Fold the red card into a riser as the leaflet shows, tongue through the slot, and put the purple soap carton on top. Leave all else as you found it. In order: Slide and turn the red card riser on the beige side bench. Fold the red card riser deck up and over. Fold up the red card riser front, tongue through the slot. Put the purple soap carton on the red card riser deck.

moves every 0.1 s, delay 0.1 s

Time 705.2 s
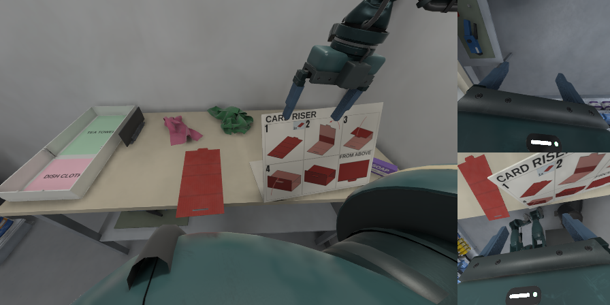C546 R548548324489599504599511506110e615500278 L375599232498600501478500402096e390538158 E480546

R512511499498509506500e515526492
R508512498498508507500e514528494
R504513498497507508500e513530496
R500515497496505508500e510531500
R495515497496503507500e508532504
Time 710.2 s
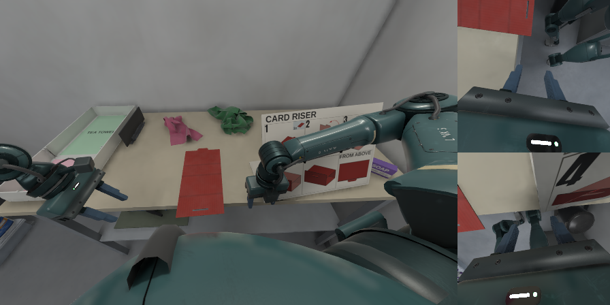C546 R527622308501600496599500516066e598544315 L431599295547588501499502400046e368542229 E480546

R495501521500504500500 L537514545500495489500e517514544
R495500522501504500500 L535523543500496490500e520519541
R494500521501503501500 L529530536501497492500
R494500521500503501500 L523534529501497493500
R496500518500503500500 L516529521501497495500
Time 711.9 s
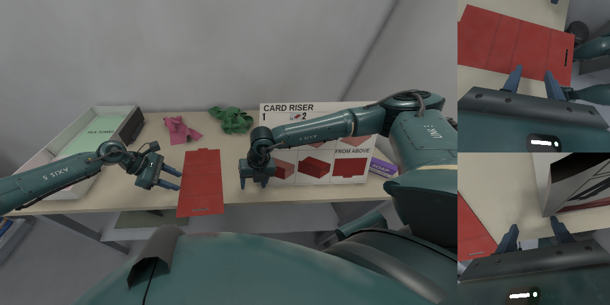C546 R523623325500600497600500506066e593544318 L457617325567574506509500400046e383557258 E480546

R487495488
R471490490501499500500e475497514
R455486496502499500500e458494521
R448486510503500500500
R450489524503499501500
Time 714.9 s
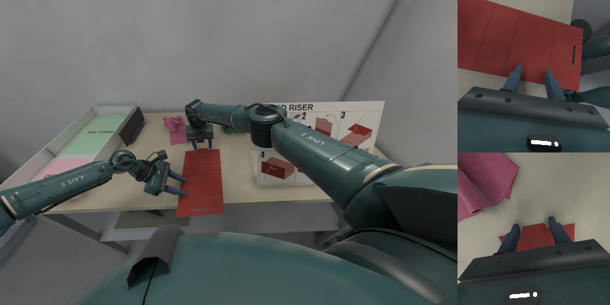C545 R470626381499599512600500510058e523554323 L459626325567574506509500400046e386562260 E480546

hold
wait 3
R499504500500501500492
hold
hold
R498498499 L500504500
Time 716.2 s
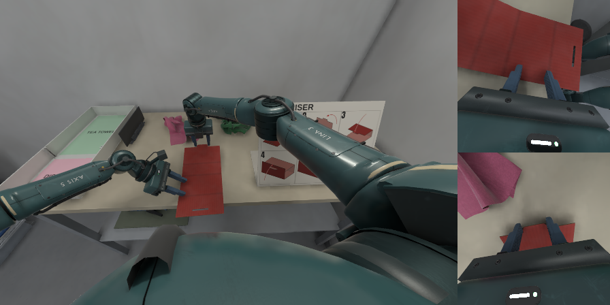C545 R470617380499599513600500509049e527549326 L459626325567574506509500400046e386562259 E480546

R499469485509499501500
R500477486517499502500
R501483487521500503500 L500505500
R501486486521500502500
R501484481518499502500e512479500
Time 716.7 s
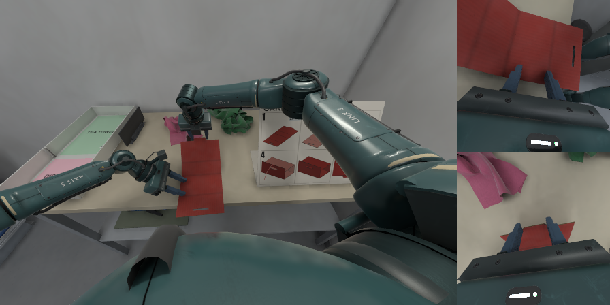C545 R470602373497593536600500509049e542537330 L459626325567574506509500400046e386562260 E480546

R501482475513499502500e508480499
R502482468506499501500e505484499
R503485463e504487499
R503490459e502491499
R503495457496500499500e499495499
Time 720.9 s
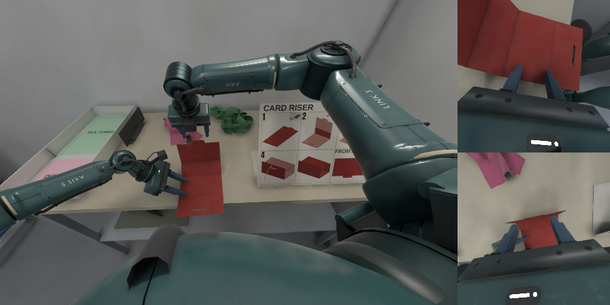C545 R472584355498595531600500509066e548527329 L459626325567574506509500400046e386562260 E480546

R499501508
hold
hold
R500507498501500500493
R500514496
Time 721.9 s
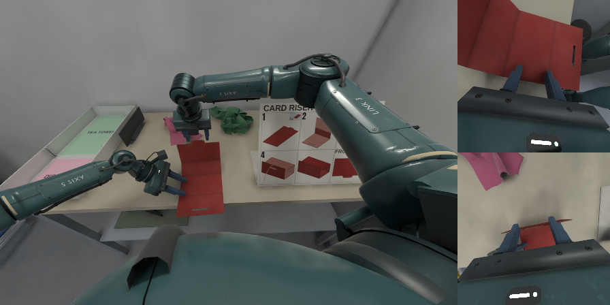C545 R472593358498596529600500509059e547532330 L459626325567574506509500400046e386562260 E480546

hold
hold
hold
R500500500500500500484
hold
hold
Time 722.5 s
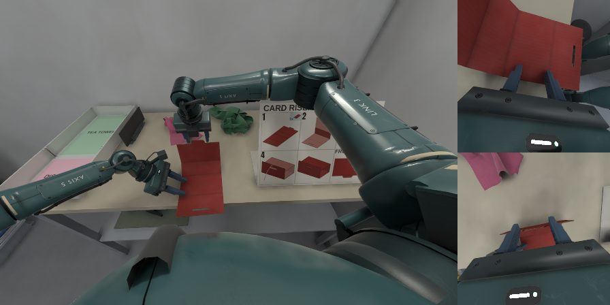C545 R472594358498596529600500509055e547532330 L459626325567574506509500400046e386562260 E480546

hold
hold
R500501501500500500492
hold
hold
hold
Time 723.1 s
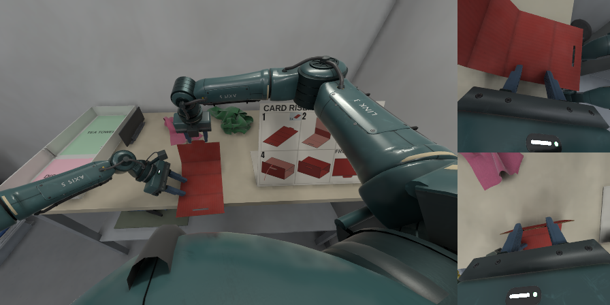C545 R472594358497596529600500509049e547532330 L459626325567574506509500400046e386562260 E480546

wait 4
R499501501500500500510
R499501501500500500506
hold
hold
hold
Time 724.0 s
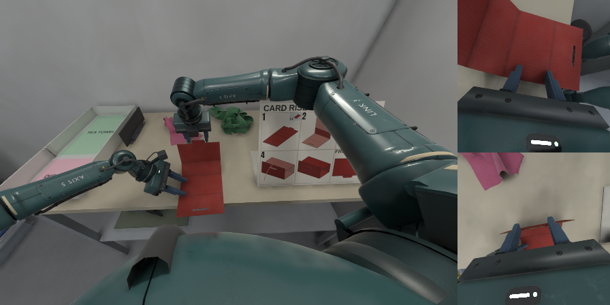C545 R472594358497596529600500509055e546533330 L459626325567574506509500400046e386562260 E480546

R500502501
hold
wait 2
R500501501500500500488
hold
hold
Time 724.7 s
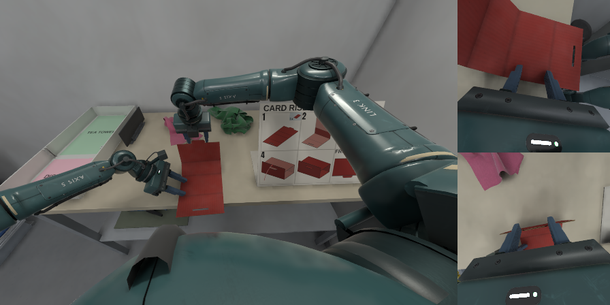C545 R472595359497596529600500509053e546533330 L459626325567574506509500400046e386562260 E480546

R500500500
hold
R500500500499500500492
hold
hold
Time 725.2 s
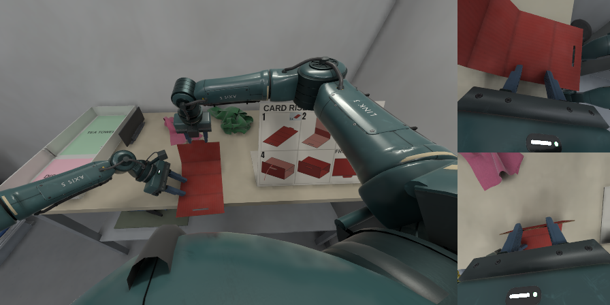C545 R472595359497596529600500509049e547533330 L459626325567574506509500400046e386562260 E480546

R500498496501500500500
R501496490
R502495482501500500500
R502495475502500500500
R503496470502500500500
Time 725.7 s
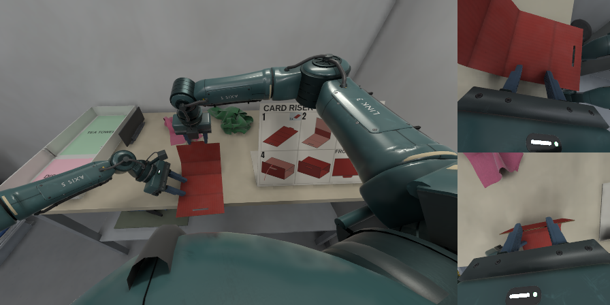C545 R472593354497595531600500509049e548531330 L459626325567574506509500400046e386562260 E480546

R503499466502500500500
R503504466503500500500
R503508466503500500500
R502512468503500500500
R502517470504500501500
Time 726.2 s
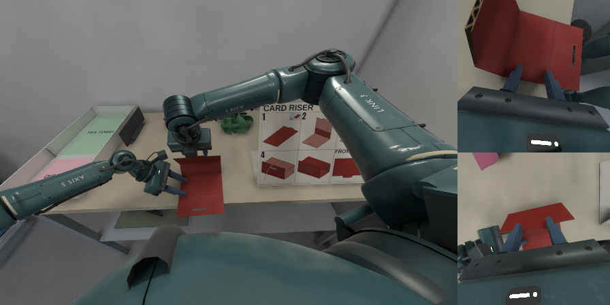C545 R474593338497593537600500508049e548530330 L459626325567574506509500400046e386562260 E480546

R502522473504500501500
R502525477505500500500
R501527483505500500500
R500526489504499501500
R500520494503499501500
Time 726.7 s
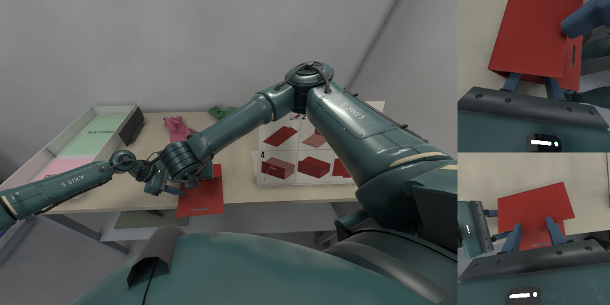C545 R475606323497588547600500508049e541535330 L459626325567574506509500400046e386562260 E480546

R500514497
R499508499500500500500
hold
hold
hold
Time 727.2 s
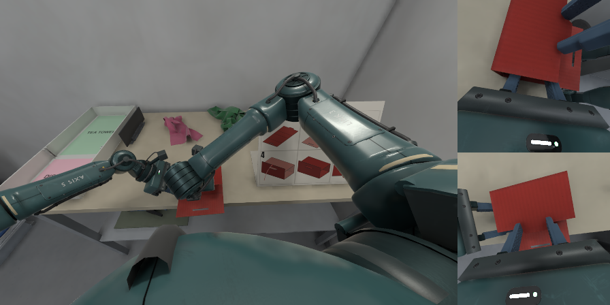C545 R475612321496586550600500508049e538539329 L459626325567574506509500400046e386562260 E480546

L494502498
R499501500 L486497498
R500501499 L478487499
R501501498 L478474502
L488464506
L503462511500501500500
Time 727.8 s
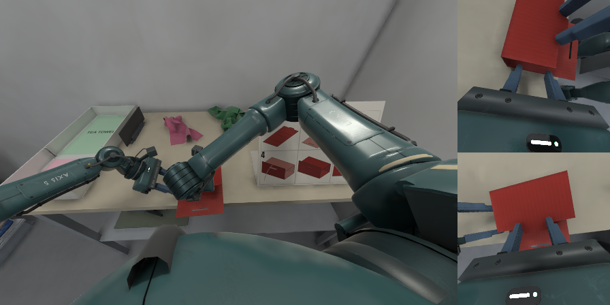C545 R475612320496587550600500508049e538539329 L452620324567574506510500400046e382559256 E480546

L522475514
R500500500 L535492515
L534502512
L526506509
L514510505
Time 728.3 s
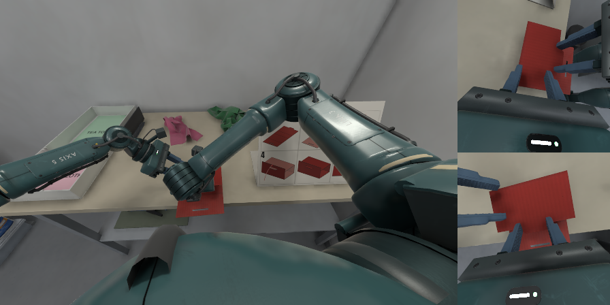C546 R475612320496587550600500508049e538539329 L463609331567574506509500400046e388555265 E480546

L504512502
L500508500
hold
hold
R500500500500500500510
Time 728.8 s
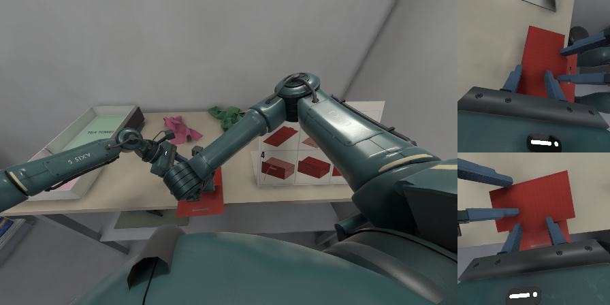C545 R475612320496587550600500508049e538539329 L467612333567574506509500400046e390557267 E480546

hold
hold
hold
R500498497499501501500
R502495490499502502500
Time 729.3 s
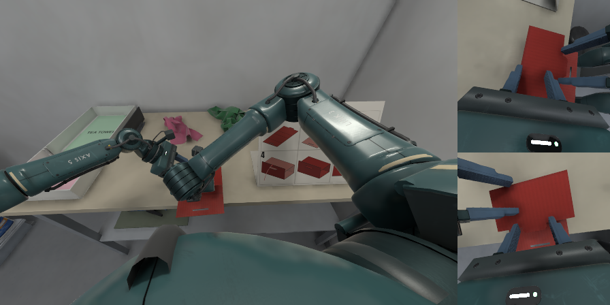C545 R475612320496587550600500508059e538539329 L467612333567574507509501400046e390557267 E480546

R504495485498507506500
R506499484497516512500e506508501
R508503485495522516500e510512501
R509505484494524519500e515518501
R509505484494525519500e515522500
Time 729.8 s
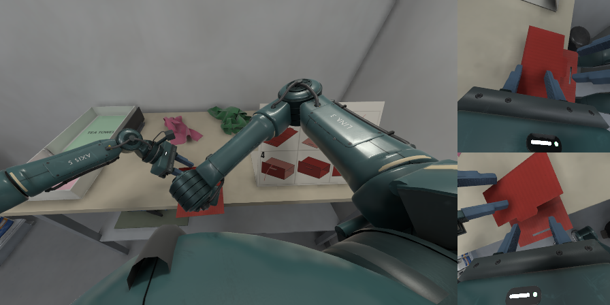C545 R478611312490588547596520482059e540542329 L467612333567574507509501400046e390557267 E480546

R509504485494526519500e515526498
R508506487494526520500e516525497
R509509489494526520500e518526496
R510511493494526519500
R510512497495526520500
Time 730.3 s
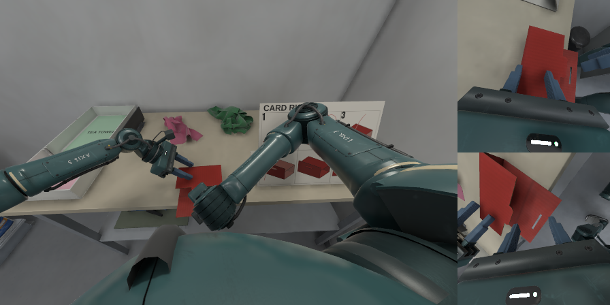C545 R483615304479587545562547438059e550556329 L467612333567574507509501400046e390557267 E480546

R510513499495525519500
R510513499494523518500
R508510499495519515500
R506507499497514510500
R503505500499509506500
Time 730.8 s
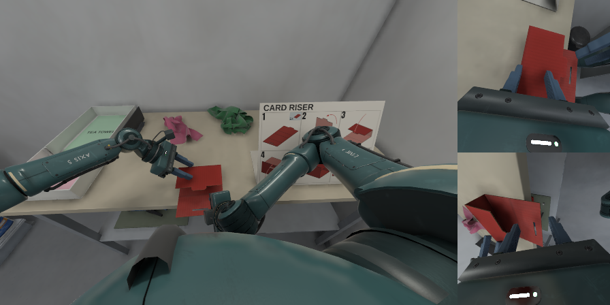C545 R488621303471583548514553416059e563569323 L467612333567574507509501400046e390557267 E480546

hold
hold
hold
R498506503500499500477
R496511506
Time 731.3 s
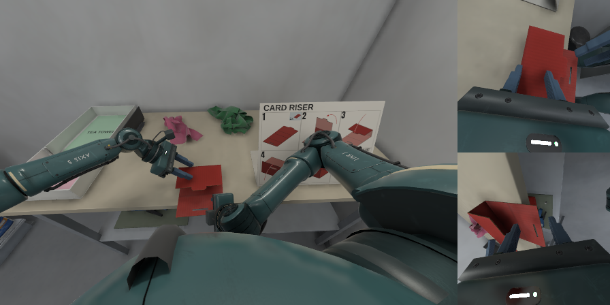C545 R489622303470582549507553416059e564572322 L467612333567574507509501400046e390557267 E480546

R496513507e500498501 L500506499
R496511507e498496502
R497506504e499497502
hold
hold
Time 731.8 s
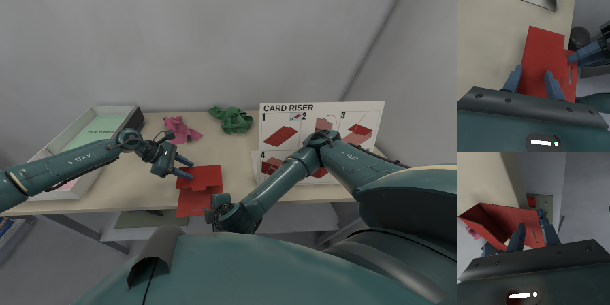C545 R487628306470582549508553416036e564572322 L467612333567574507509501400046e390557267 E480546

R500500501499500500464 L500505498498500501500
L500505498497500501500
R500500501500500500500
hold
hold
L500505499498500500500
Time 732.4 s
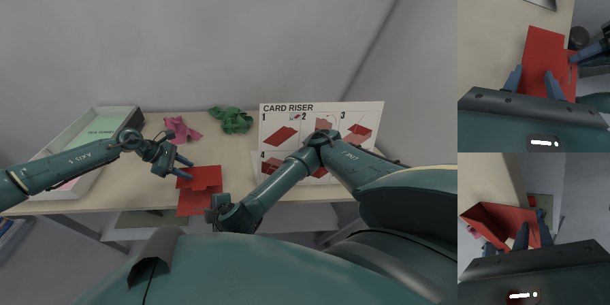C545 R487627306469581549508554416020e564571323 L467612333567574506509500400046e391557268 E480546

hold
hold
R500503501497500500500
R500502501495500500500
R499499501491500499500
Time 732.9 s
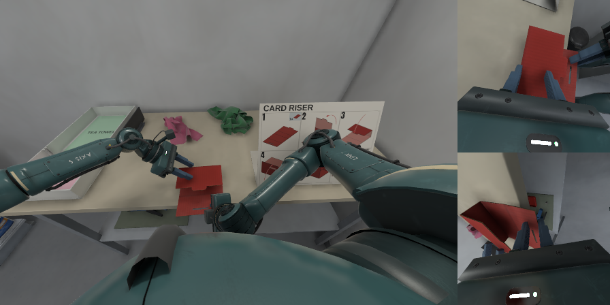C545 R487627306469581549508554416019e564571322 L467612333567574506509499400046e391557268 E480546

R499494501489500499500
R500490502490500499500
R500488503492500499500
R499486506494501500500
R499486509495501500500
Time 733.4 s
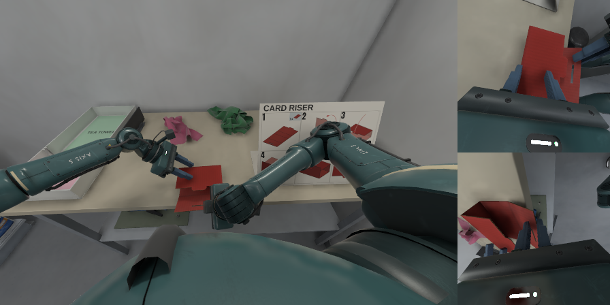C545 R487621306471588538509542410013e567566324 L467612333567574506509499400046e391557268 E480546

R499487512496500500500
R499489513496500500500
R499491515495500499500
R499494515493500499500
R499497514489500499500
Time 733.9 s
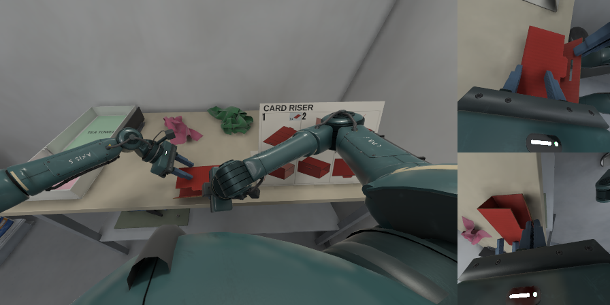C545 R486613313471590532509536407003e571559325 L467612333567574506509499400046e391557267 E480546

R499499513486500498500
R499500513484500498500
R499501511484500498500
R500502509487500498500
R500502507490500499500
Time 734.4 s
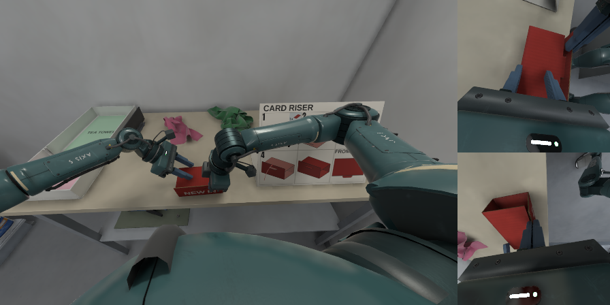C545 R486611319473596508509511401001e575555325 L467612333567574506509499400046e391557268 E480546

R500502506492500499500
R500502506494500499500
R499503506495500499500
R499503506495500499500
L500506498
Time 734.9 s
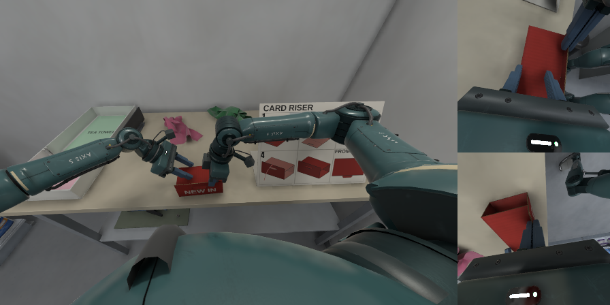C545 R486611321474596493510496401001e575555325 L467612333567574506510500400047e391557268 E480546

hold
hold
R499502501502501500523
R499502501503501500500
R500501499503500500500
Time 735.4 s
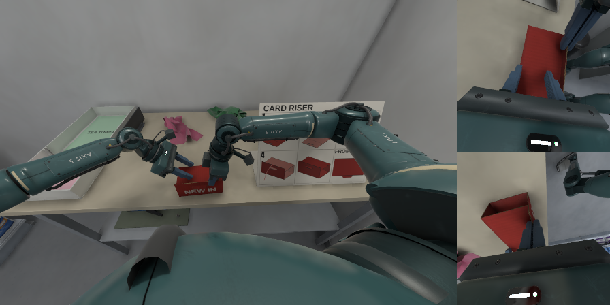C545 R486611322474596492509495401006e575555325 L467612333567574506510500400047e391557268 E480546

R500499498503500500500
hold
hold
hold
R503492501501499500524 L497497497499500501500
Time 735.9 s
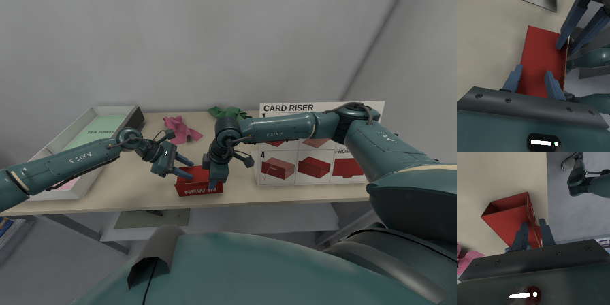C545 R486611321474597496509498400024e575555325 L467612333567574506510500400047e391557267 E480546

R509483502e509486500 L491488497500500501500
R523478503501502500500e523483495 L479478496
R537476503501504500500 L468475492500499500500
R547477502500504500500 L462477489
R552481502500505500500 L461481488500500500500
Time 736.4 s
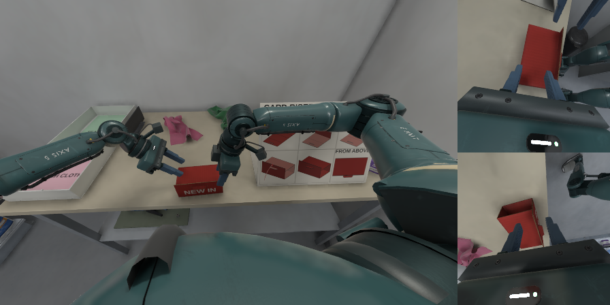C546 R495601322474597499507500400048e585548322 L458604331566574507511500401046e385552262 E480546

R554484503500506499500 L468486491
R556488503500507499500 L478491494
R556493503500507500500 L490496497
R557497503499507500500
R557499504499507499500 L500500500
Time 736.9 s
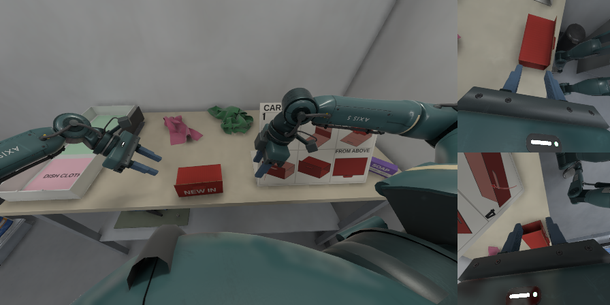C546 R526593323474596502495501400048e612542302 L443597327567574507511500401046e378549254 E480546

R557499504500507499500
R557498504500507499500
R557498504500507499500
R557499504500508499500
R557499504500508499500e508495458
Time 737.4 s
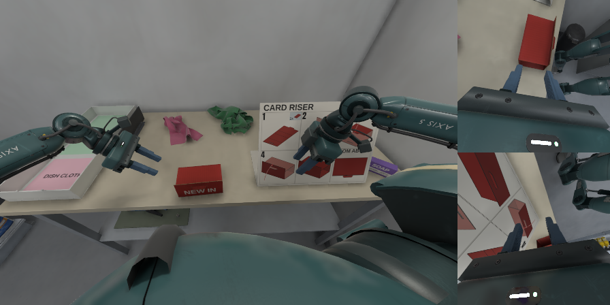C545 R557592325474597505481500402048e627536272 L443597327567574507511500401046e378549254 E480546

R557500504500507499500e505497462
R557501505500507500500e502498470
R557502505500508500500
R557501506500509499500
R557502505499508499500
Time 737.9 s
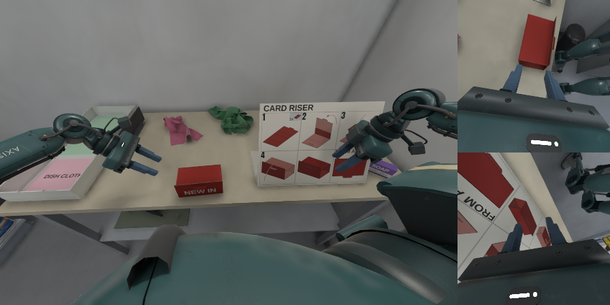C546 R589592327475596509467500406048e630534252 L443597327567574507511500401046e378549254 E480546

R557502505500508499500e500502490
R557502505500508499500
R557502506500508500500 L500500500
R555505508500508500500
R554510513500508499500
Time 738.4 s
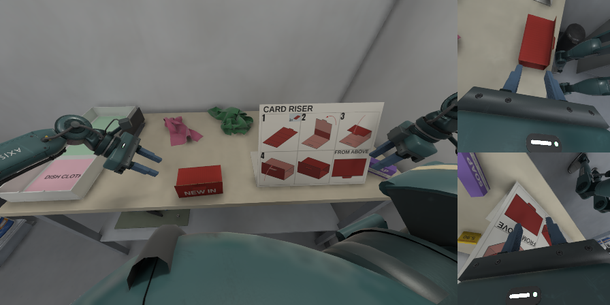C545 R621594330477596512453500412048e629535248 L443598327566574507511500401046e378549254 E480546

R549517520500506499500e500507528
R543524526500505499500e498510536
R537527528500504499500
R532526527500504499500
R524521522500503499500
